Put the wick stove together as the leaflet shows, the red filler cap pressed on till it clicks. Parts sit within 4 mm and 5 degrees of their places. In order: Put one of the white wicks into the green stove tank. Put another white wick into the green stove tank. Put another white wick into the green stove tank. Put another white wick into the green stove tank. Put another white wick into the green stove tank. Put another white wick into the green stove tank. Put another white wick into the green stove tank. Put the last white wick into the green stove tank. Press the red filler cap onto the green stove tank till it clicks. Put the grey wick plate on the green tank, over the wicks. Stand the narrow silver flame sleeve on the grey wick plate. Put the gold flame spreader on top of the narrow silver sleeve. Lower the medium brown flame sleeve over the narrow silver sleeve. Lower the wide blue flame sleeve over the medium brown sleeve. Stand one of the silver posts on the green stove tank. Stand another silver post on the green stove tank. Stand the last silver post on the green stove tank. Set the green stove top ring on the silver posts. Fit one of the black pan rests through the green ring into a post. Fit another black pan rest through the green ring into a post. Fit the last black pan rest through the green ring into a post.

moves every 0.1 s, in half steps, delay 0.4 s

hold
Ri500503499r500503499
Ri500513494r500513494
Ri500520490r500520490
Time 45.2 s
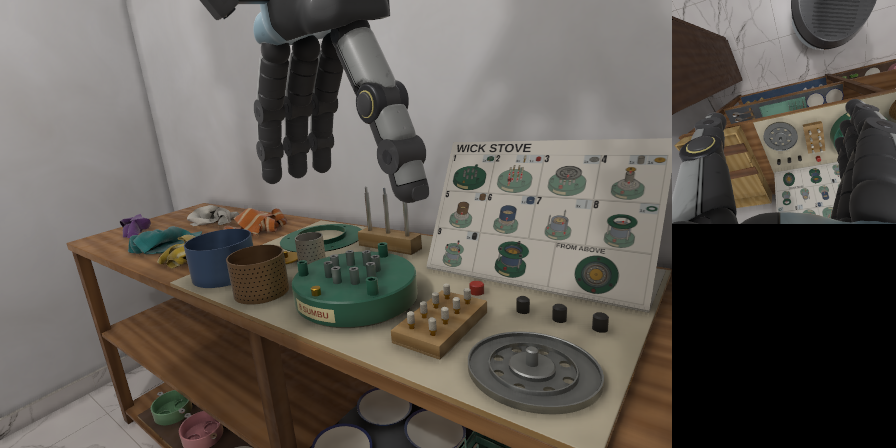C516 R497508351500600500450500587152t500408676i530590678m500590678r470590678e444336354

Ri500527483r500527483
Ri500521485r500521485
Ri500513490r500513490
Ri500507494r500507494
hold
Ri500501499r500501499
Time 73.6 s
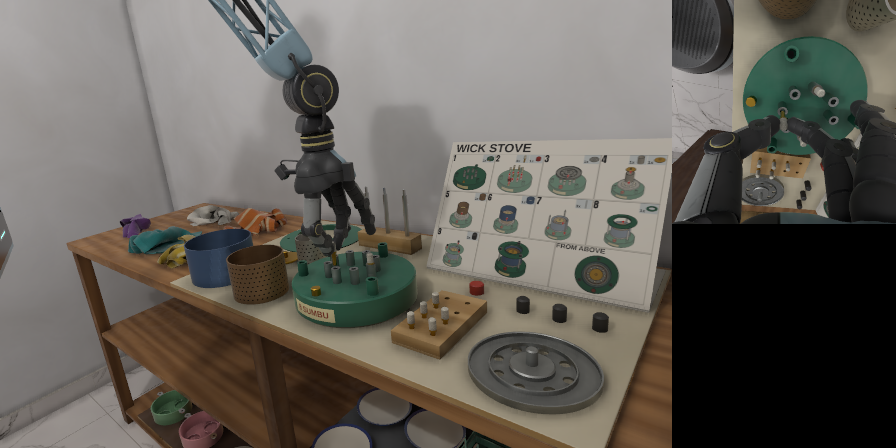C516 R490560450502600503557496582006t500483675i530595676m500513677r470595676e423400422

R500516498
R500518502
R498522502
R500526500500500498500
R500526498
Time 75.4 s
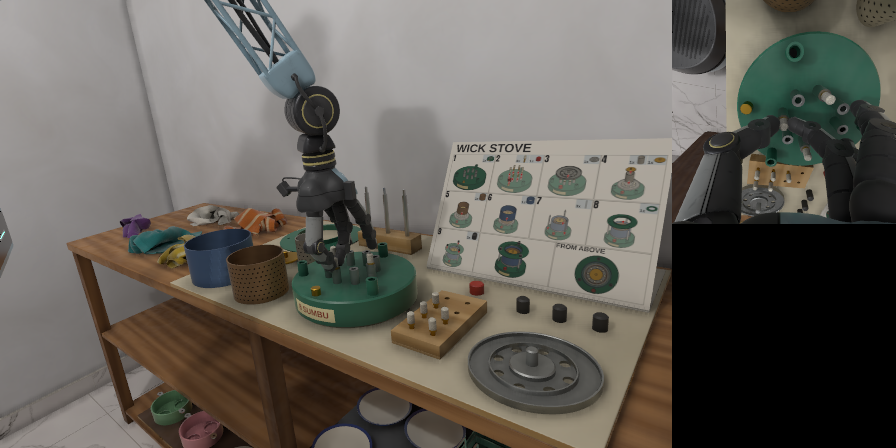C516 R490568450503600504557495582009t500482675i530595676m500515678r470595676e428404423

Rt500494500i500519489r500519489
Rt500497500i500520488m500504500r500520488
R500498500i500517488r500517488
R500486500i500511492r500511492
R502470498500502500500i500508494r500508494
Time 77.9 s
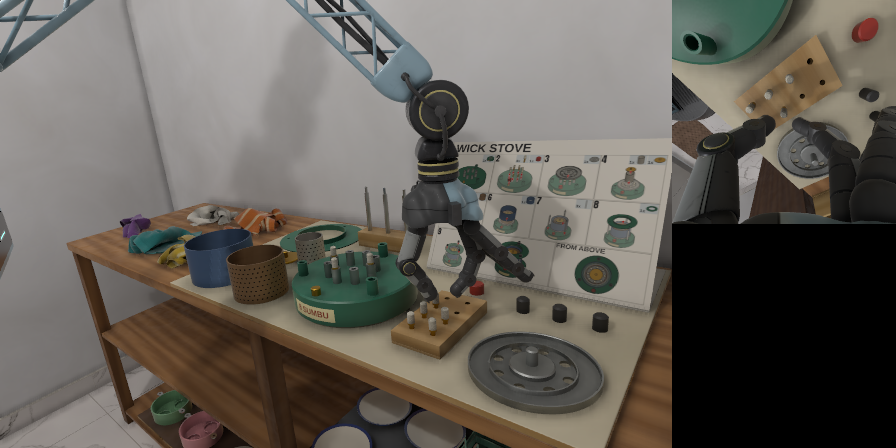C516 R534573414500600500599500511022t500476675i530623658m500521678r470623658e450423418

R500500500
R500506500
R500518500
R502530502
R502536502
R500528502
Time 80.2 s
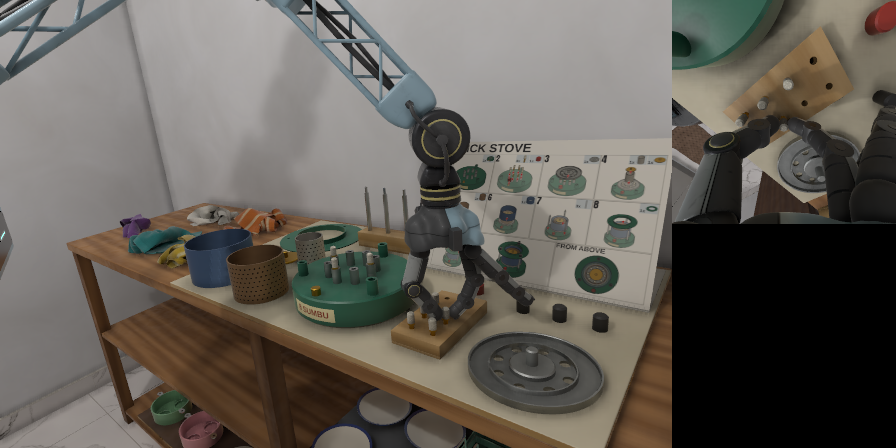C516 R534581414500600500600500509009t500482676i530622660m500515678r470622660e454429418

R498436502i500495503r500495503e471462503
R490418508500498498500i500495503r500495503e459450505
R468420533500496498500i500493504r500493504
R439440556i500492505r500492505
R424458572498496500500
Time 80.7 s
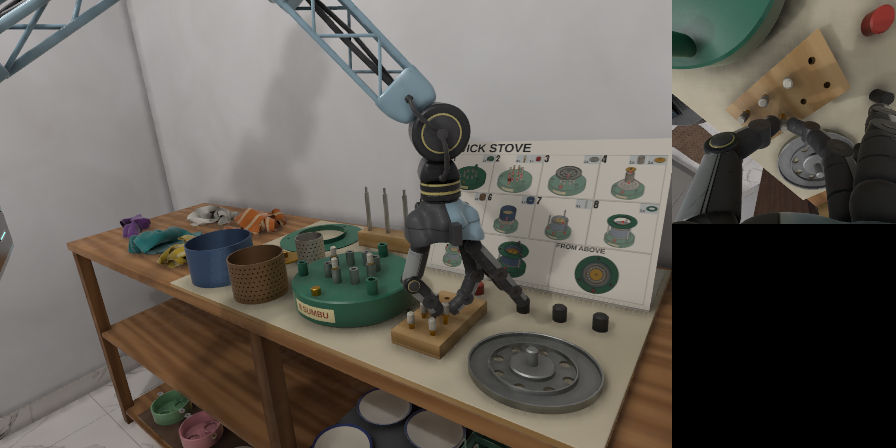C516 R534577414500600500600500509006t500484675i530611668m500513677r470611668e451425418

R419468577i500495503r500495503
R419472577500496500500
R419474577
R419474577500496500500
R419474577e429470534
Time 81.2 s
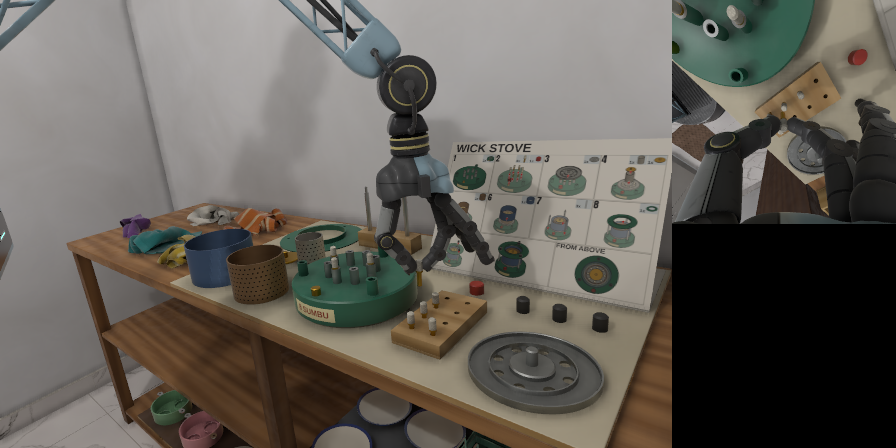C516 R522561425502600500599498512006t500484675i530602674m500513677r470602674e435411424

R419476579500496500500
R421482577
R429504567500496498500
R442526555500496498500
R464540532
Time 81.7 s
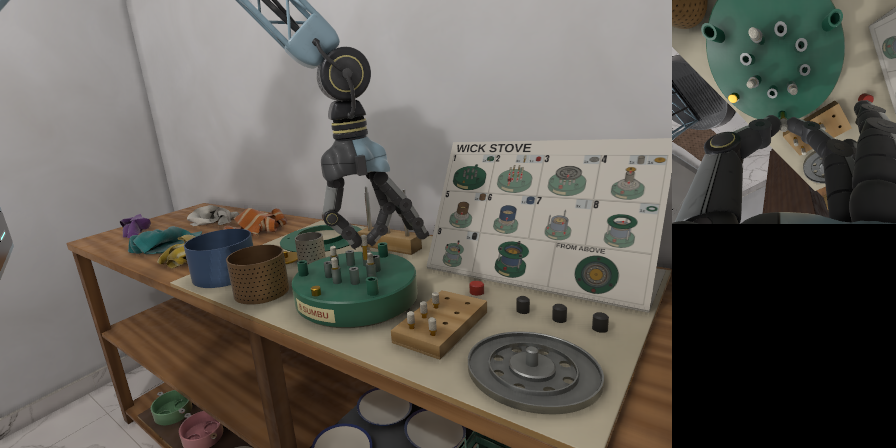C516 R503555443503600500599497514006t500484675i530600675m500513677r470600675e421403429

R487538514500498500500
R500522500
hold
R500500500
hold
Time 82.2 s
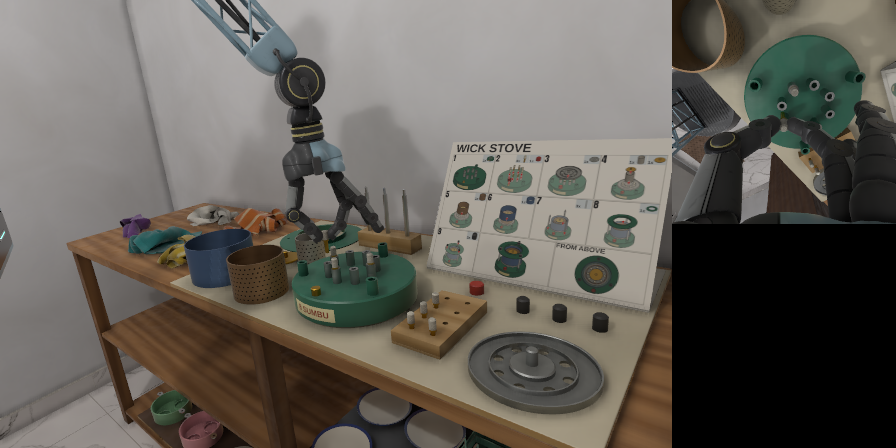C516 R487558459504600500598496517006t500484675i530600675m500513677r470600675e411402437

hold
R500504500
R500510502
R500514502
R500516500500500498500
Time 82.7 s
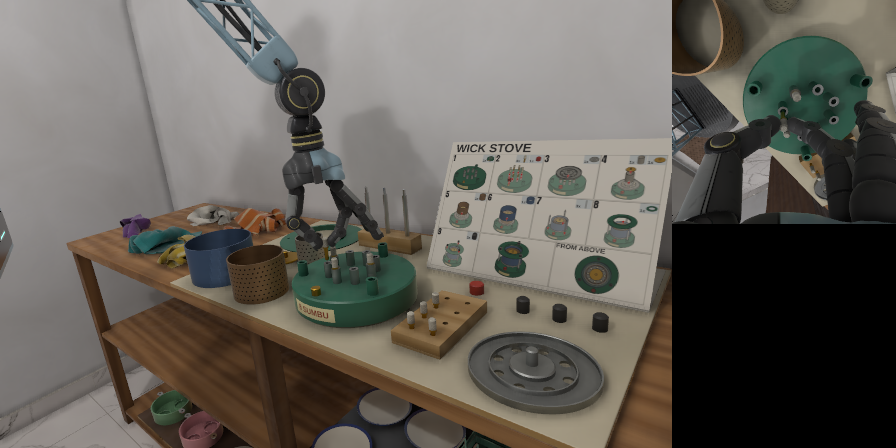C516 R487560458504600501598496517006t500484675i530600675m500513677r470600675e412403437

R500520500
R500526500
R502528500
R500524498
hold
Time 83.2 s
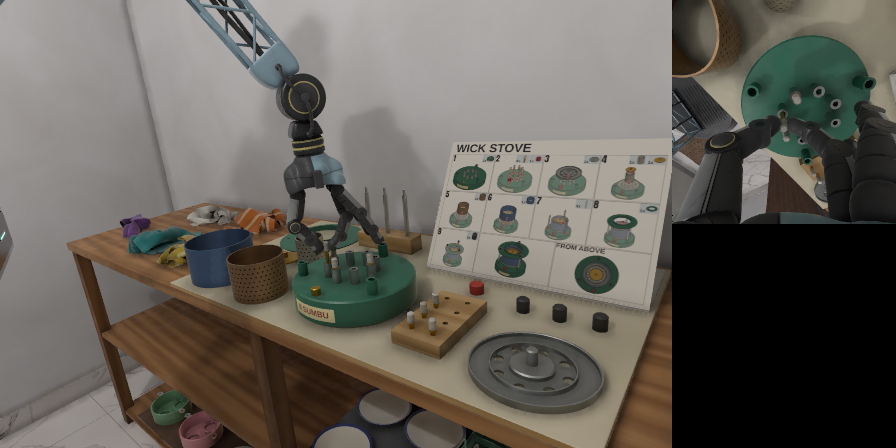C516 R487563459505600501598495517006t500484675i530600675m500513677r470600675e414405438

R500504500
hold
hold
Rt500508497m500486495
Rt500503499m500495498
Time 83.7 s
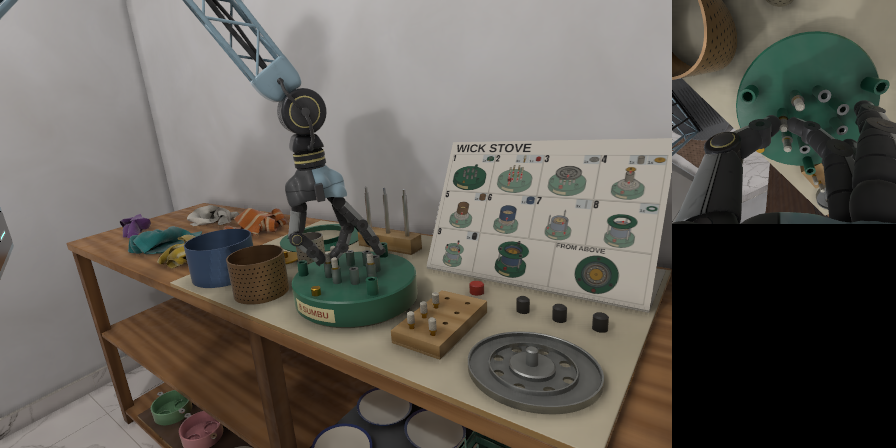C516 R487568459505600501598495517006t500484675i530600675m500513677r470600675e416407439

Rt500499500m500501500
hold
Rt500499500
Rt500499500m500501500
Rt500497500m500503500
Rt500494500i500508495m500506500r500508495
Ri500514491r500514491
Rt500497500i500515490r500515490
R500498500i500515489r500515489
R500486500i500512491r500512491
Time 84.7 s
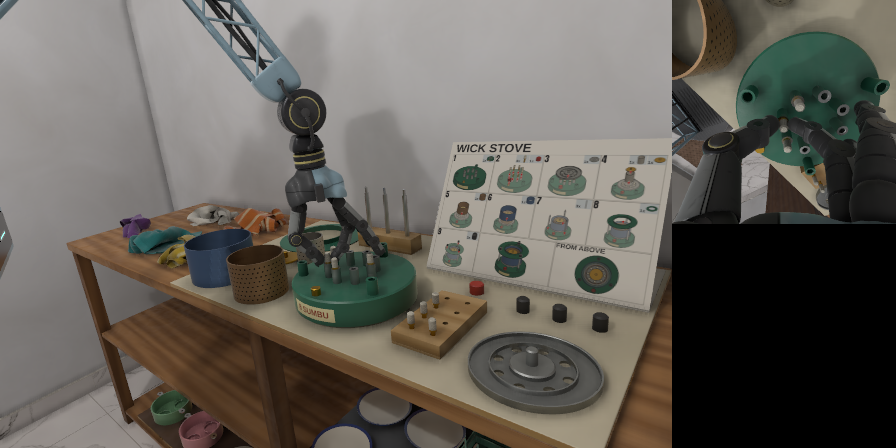C516 R487569459505600501598495517013t500480675i530600675m500517678r470600675e416407439

R500468498i500508493r500508493
R508444489500504502500
R520434477499508504500i500502498r500502498
R546456457499510504500e507490481
R568490437500508502500
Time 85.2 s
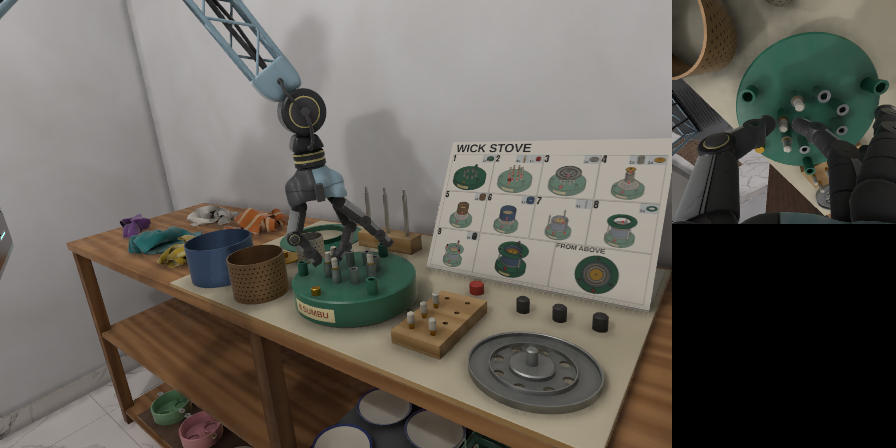C516 R487568459505600501598495517021t500477675i530620661m500521678r470620661e416407439

R580516425500508502500
R579522423500506502500
R576522424500506502500
R576526426500506502500
R576528426500506500500
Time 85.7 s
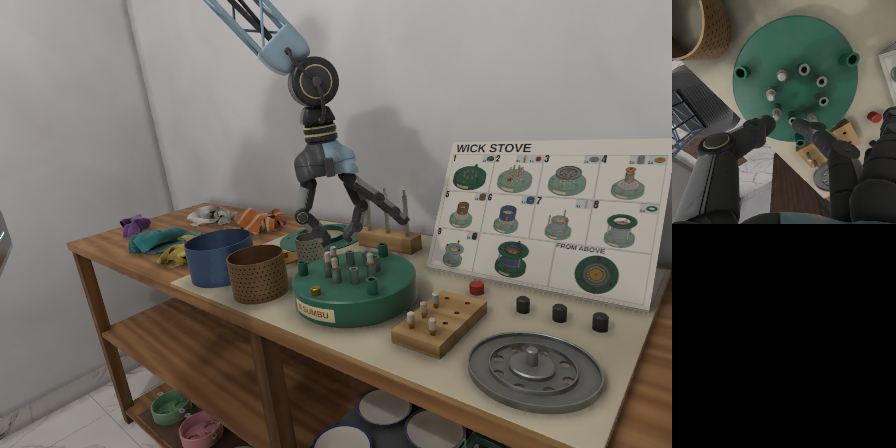C516 R497558449503600500599497511021t500477675i530625657m500521678r470625657e420404433

R576530426500508500500
R567538433500508500500e562546481
R559546443500510502500e557550486
R534546467e542542493
R513536486500504500500e523526496
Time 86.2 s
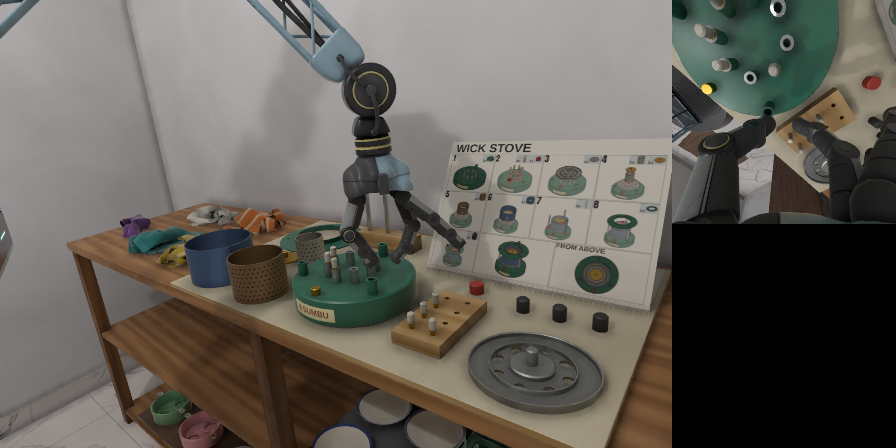C516 R517564430501600500600499506021t500477675i530625657m500521678r470625657e437413425

R498520500e508510501
Re502502502
hold
R500500500
hold
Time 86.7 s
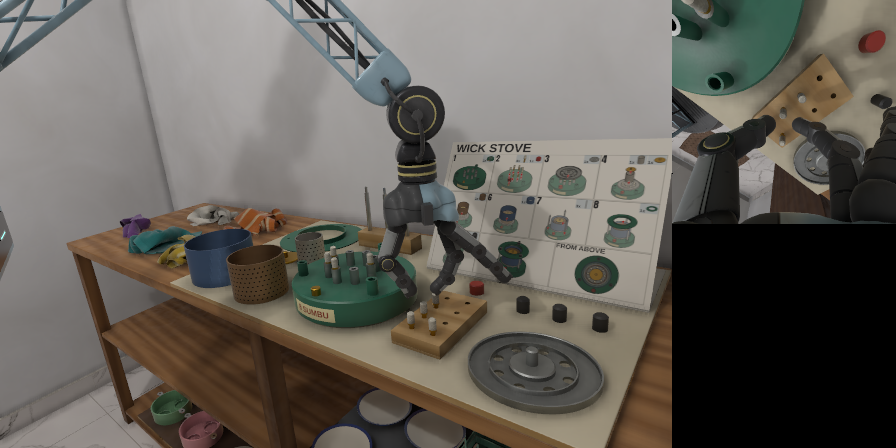C516 R527574420499600500600501500021t500477675i530625657m500521678r470625657e447422424

R500508500
R500520500
R500530500
R500534500
R500526500
R500514498
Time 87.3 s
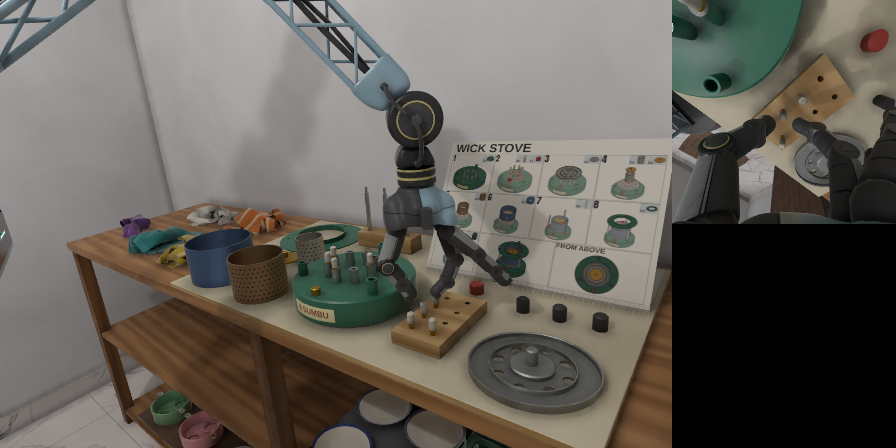C516 R527575420500600500600500500021t500477675i530625657m500521678r470625657e447423424

hold
hold
hold
Rt500501500m500499500
Rt500504500m500496500
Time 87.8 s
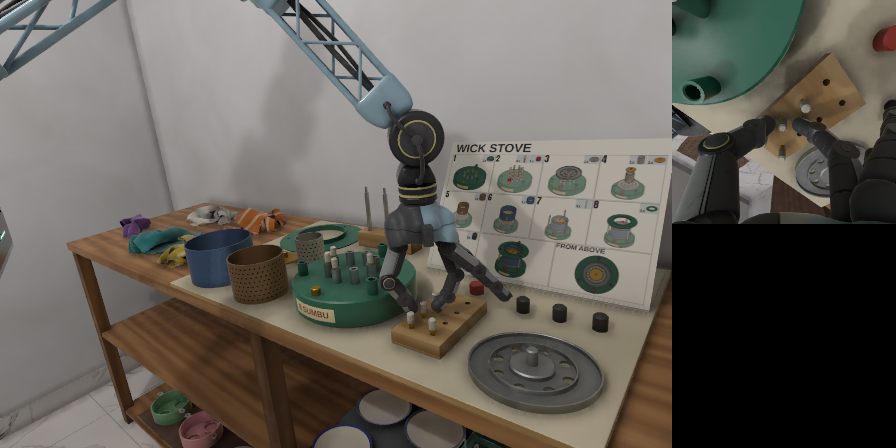C516 R527582421500600500600500500021t500477675i530625657m500521678r470625657e450427424

hold
Rt500504500m500496500
Rt500504500m500496500
Rt500504500m500496500
Rt500504500m500496500
Rt500501500m500497499
Rt500505498i500496504m500490496r500496504
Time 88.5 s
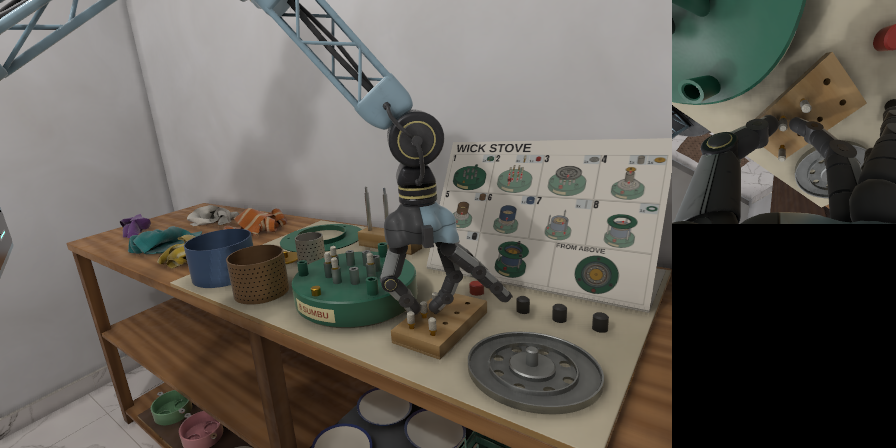C516 R527582420500600500600500500013t500481675i530625657m500517678r470625657e450427424

Rt500509496i500493506m500484493r500493506
R500496500t500511495i500493506m500482492r500493506
R500482500t500512495i500492506m500482492r500492506
R500466502i500492506r500492506
R497444504500492498500t500511496i500492506r500492506
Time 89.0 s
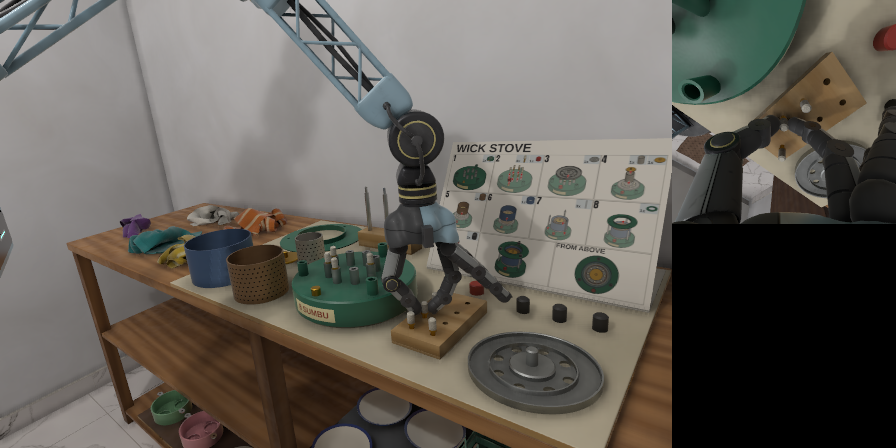C516 R527582420500600500600500500007t500483675i530621660m500514678r470621660e450427424

R494430513500484498500i500492505r500492505
R482432542500478498500i500492505r500492505
R471444574500476498500i500493504r500493504e449464525
R462454599500476498500i500493504r500493504
R459458603500480500500
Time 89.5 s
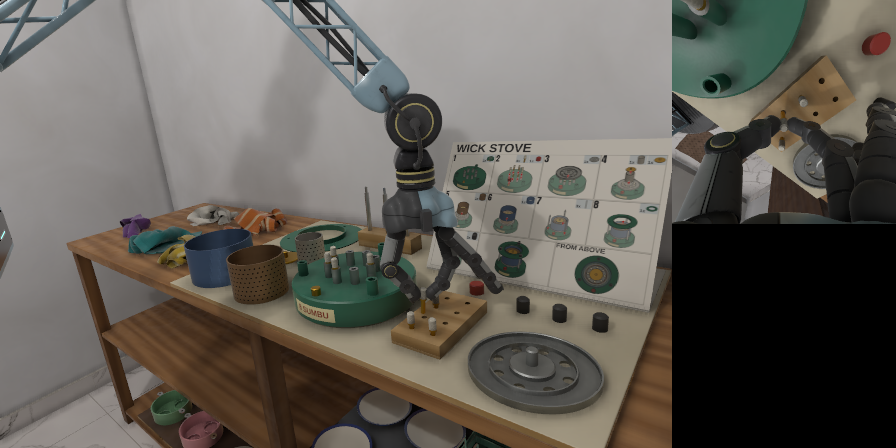C516 R526573421501600500600499504006t500484675i530611668m500514677r470611668e447422423

R459462603500482500500i500496502r500496502
R460466599500480500500
R464478591500474498500i500497501r500497501
R471492574500472498500
R484514544500478498500i500497501r500497501
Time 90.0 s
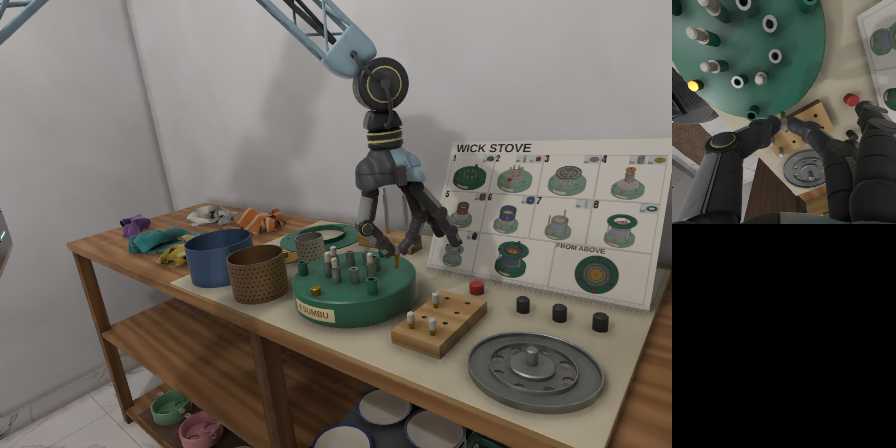C516 R517559444502600501597498524006t500484675i530600674m500514677r470600674e432412430

R493528517500488500500
R500524500
R502510498
R500500500
hold
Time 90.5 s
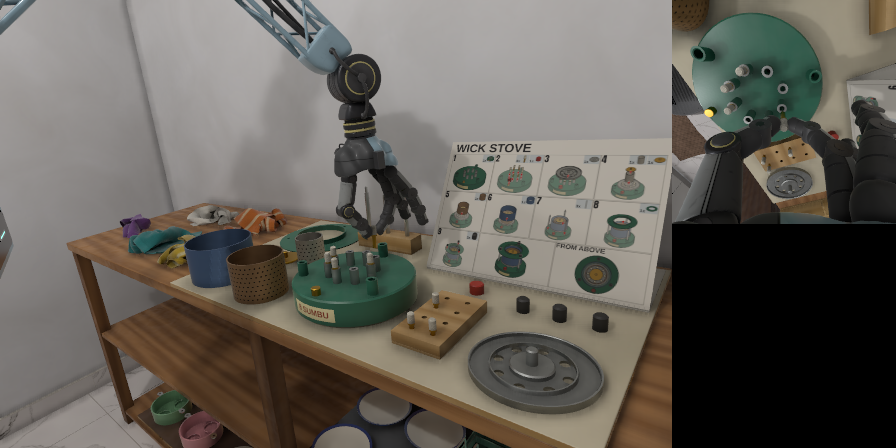C516 R511558459504600501591496542006t500484675i530596676m500514677r470596676e427410434

hold
R496504497503500496500
R494508497503500494500
R496512497
R498518500
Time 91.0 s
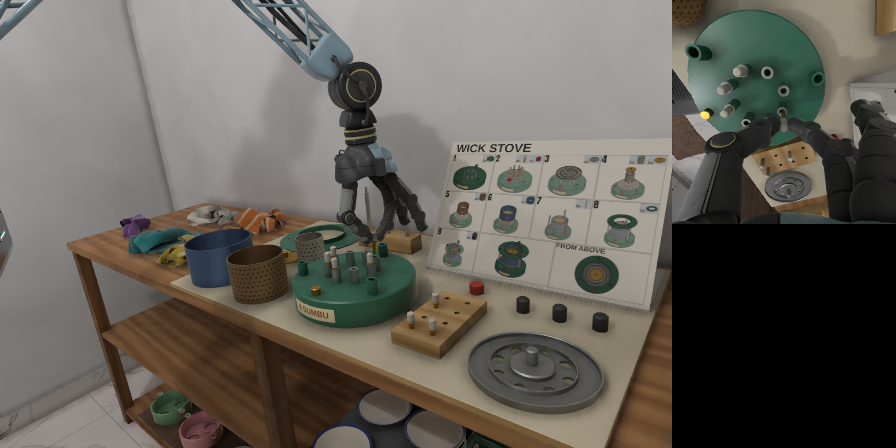C516 R511560459503600501591496542006t500484675i530595676m500514677r470595676e428412434

R500524500
R500526500
R500524498
R500522500
R500514500
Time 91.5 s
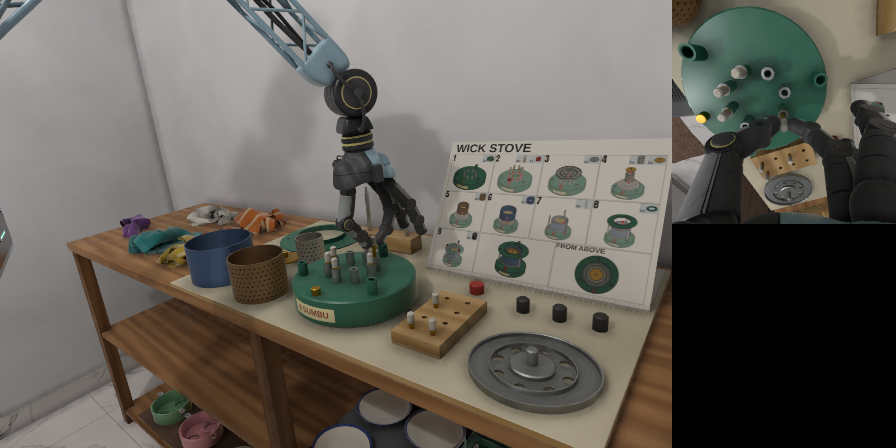C516 R510564459506600502591494542006t500484675i530595676m500514677r470595676e429413434

hold
hold
hold
Rt500505498m500491497
Rt500499500m500499500
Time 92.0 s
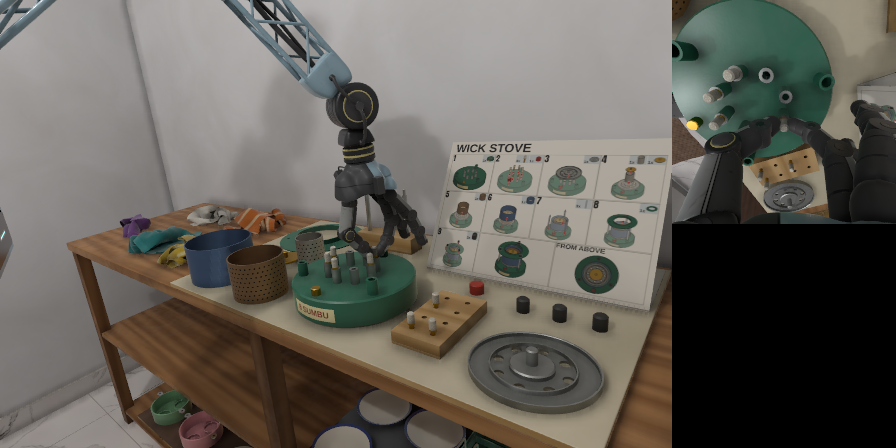C516 R510568459506600502591494542006t500484675i530595676m500514678r470595676e431415435

Rm500501500
hold
Rt500499500m500501500
hold
Rt500495500i500502499m500505500r500502499
Rt500494500i500515492m500506500r500515492
Ri500517491r500517491
Rt500498500i500516490m500502500r500516490
R500490500i500514489r500514489e491496505
R500474500i500512491r500512491
R501454494500494500500i500509493r500509493
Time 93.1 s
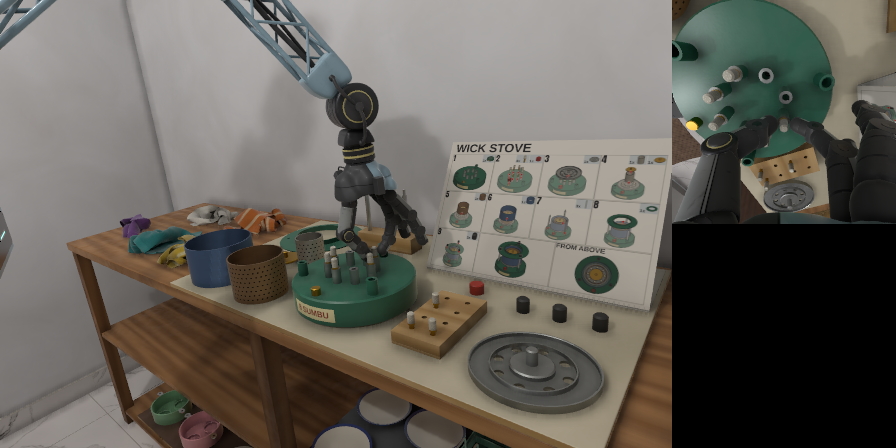C516 R510569459506600502591494542019t500478675i530604672m500520678r470604672e431415435

R503438482498482502500
R508446455497474504500
R516478422497474504500
R523510394499478504500
R524526386499480504500
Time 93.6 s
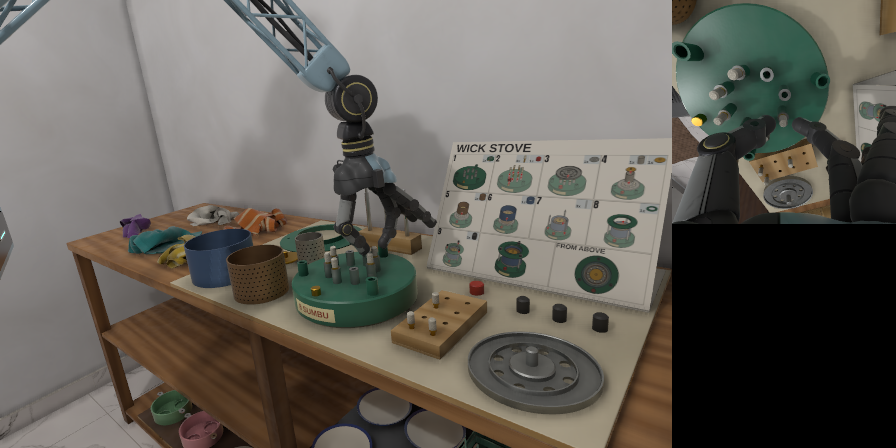C516 R511562458506600503589494545021t500477675i530624658m500521678r470624658e428410433

R522530388499482504500
R519534392498484502500e544512449
R521542394498482502500e545518453
R517548405497476504500
R514548431497478504500
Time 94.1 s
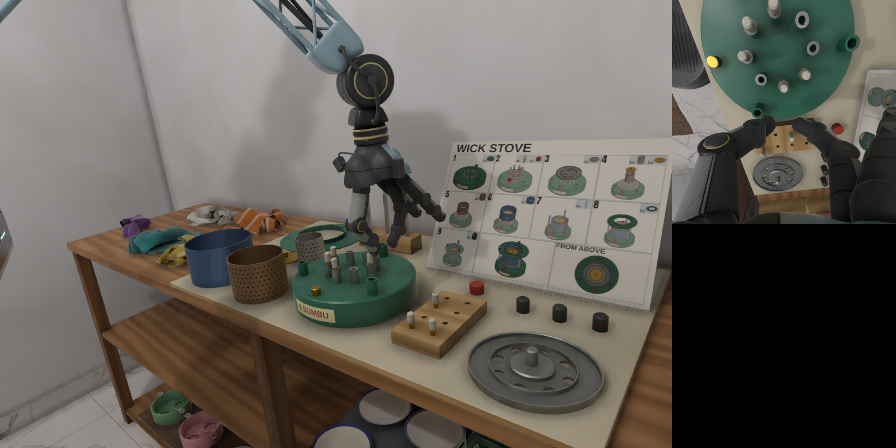C516 R515560439503600502579496561021t500477675i530625657m500521678r470625657e434407421

R508544465498486502500
R501532492498492500500
R498516502
R498504500500500500500
hold
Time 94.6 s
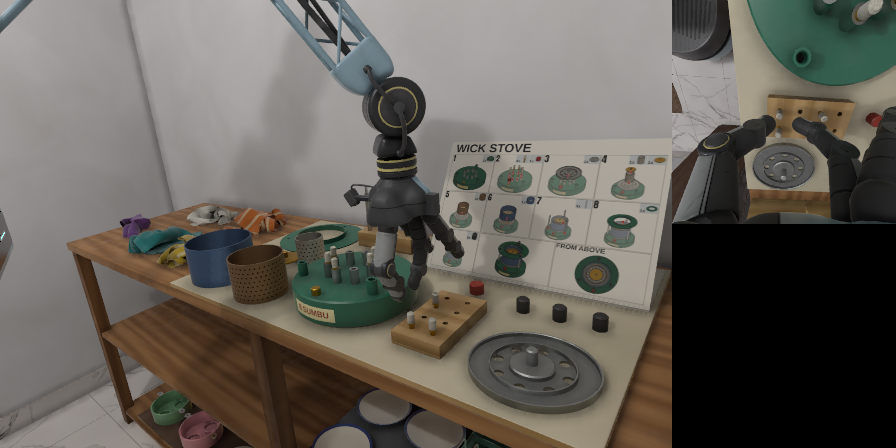C516 R520572414500600500566500575021t500477675i530625657m500521678r470625657e447414408

hold
R500512500
R500524498
R500534498
R500530500
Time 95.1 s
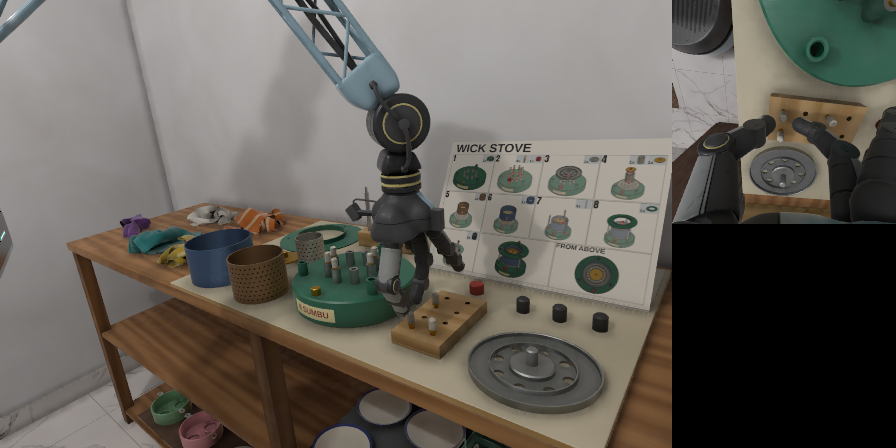C516 R520575413500600500564500577021t500477675i530625657m500521678r470625657e448415408

R498518500
R500506500
hold
hold
Rt500502500m500497500
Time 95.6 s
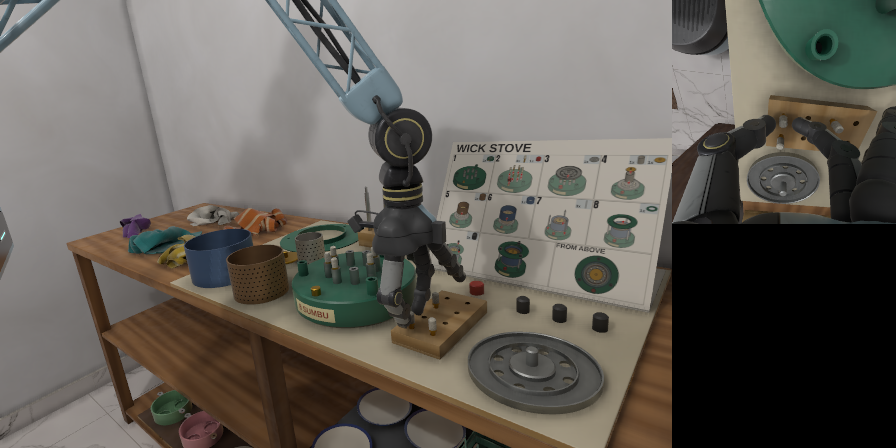C516 R520580413500600500564500576021t500477675i530625657m500521678r470625657e451418408

Rt500504500m500495500
R500500500m500495500
Rt500504500m500495500
Rt500504500m500495500
Rt500504500m500495500
Rt500499500m500499499
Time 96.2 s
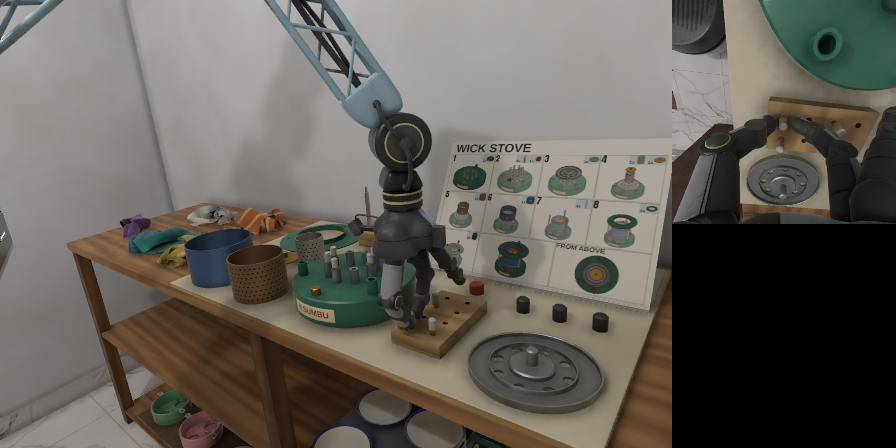C516 R520581413500600500564500576015t500479675i530625657m500517678r470625657e452419408

Rt500503499i500499501m500492497r500499501
Rt500508496i500495504m500486493r500495504
Rt500512495i500491507m500482492r500491507
R500492500
R500478500i500492506r500492506
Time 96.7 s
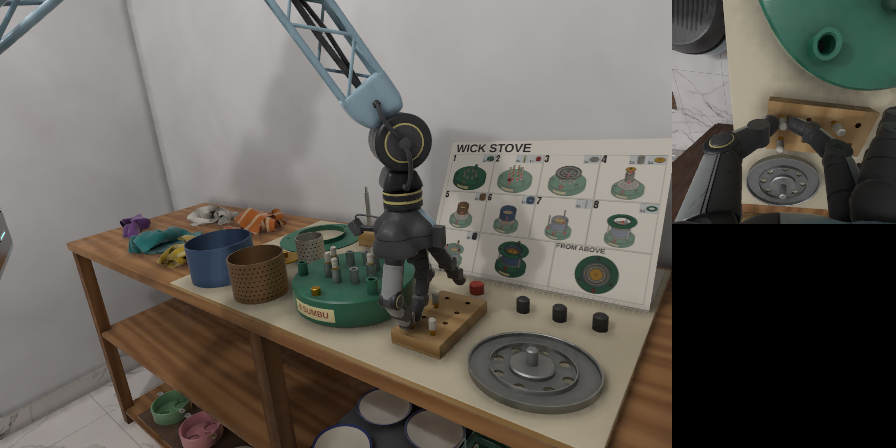C516 R520581413500600500564500577010t500481676i530625657m500514678r470625657e452419408

R497454504500496500500i500492505r500492505
R492428509500492498500i500492505r500492505
R483418527502488498500i500492505r500492505
R468424553502486498500i500492505r500492505
R454440575502486500500i500492505r500492505
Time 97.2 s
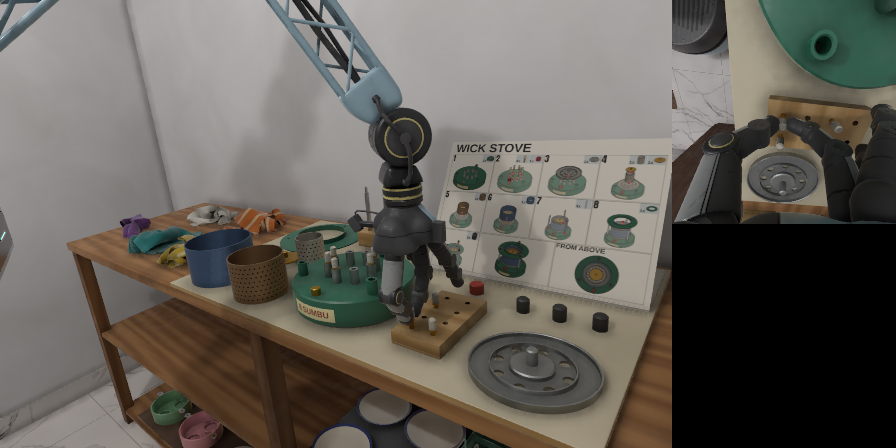C516 R520577413500600500564500577006t500483675i530612667m500512677r470612667e449416408

R448450588500488500500i500491504r500491504e441462536
R448454588500490500500e442468539
R446458588500490500500i500495502r500495502e445472533
R449474580502486500500e459482525
R457502570502482500500
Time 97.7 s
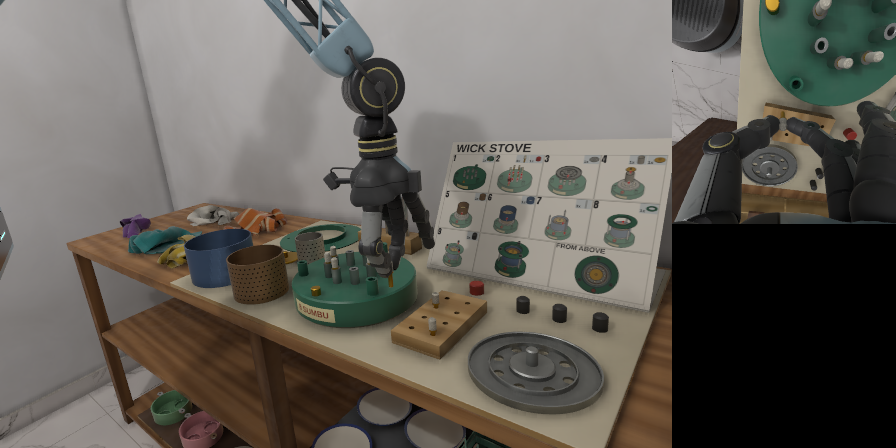C516 R511559427502600502555498584006t500483675i530599674m500512677r470599674e435403410

R471526548502484500500
R488538524502490500500
R497530504
hold
R500502500
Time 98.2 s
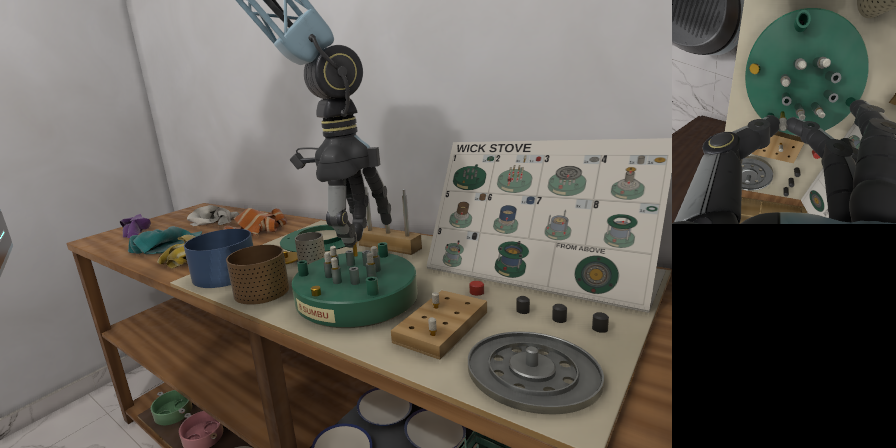C516 R499556446502600503544497590006t500483675i530595676m500512677r470595676e427400417

hold
hold
R502504498
R502508498500500502500
R502514500
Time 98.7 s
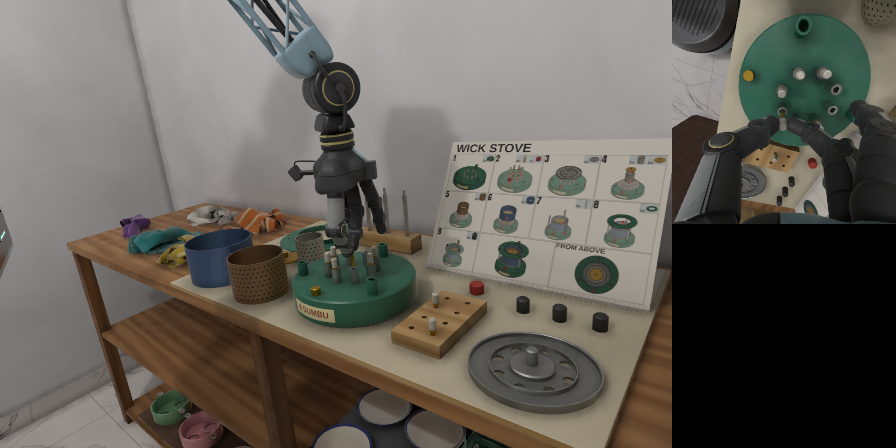C516 R499560447502600503542496590006t500483675i530595676m500512677r470595676e429402418

R500518500
R498524500
R500526498
R500526498
R500520500
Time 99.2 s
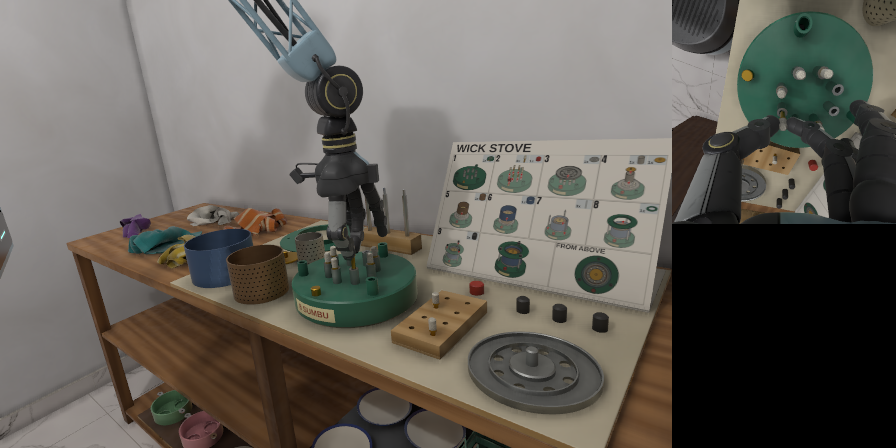C516 R499563447501600503542497590006t500483675i530595676m500512677r470595676e431404418

R498512500
hold
R500500500
hold
hold
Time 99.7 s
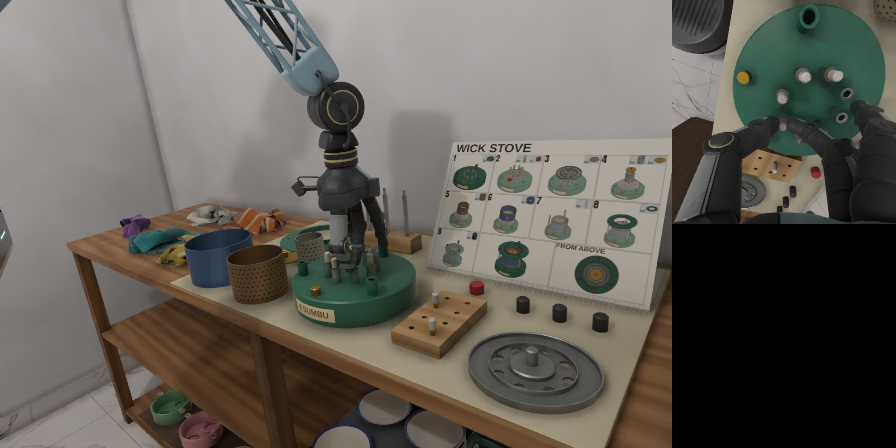C516 R499568447501600503542497590006t500483675i530595676m500512677r470595676e434407420

Rt500506498m500492497
Rt500501500m500499500
Rt500499500m500501500
hold
Rt500499500m500500499
Rt500499500m500501500
Rt500495500m500504500
Rm500504500
Ri500507497m500504500r500507497
Rt500499500i500516491m500503500r500516491
